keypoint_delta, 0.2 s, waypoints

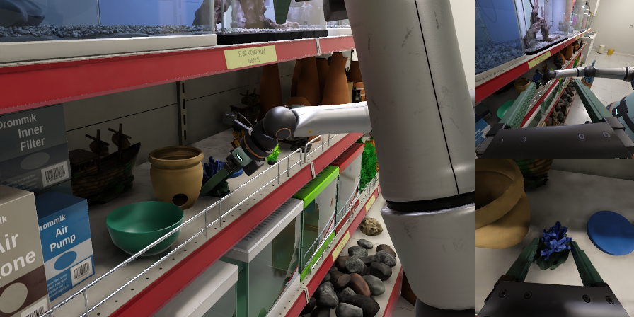R -60 355 966, -64 71 32, 44 0 90, 65. L 95 -16 540, 4 26 96, 99 -12 0, 80. Camera 369, 0 29 96, 100 0 0

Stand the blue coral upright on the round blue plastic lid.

R505469543501499507497498497 L500500500
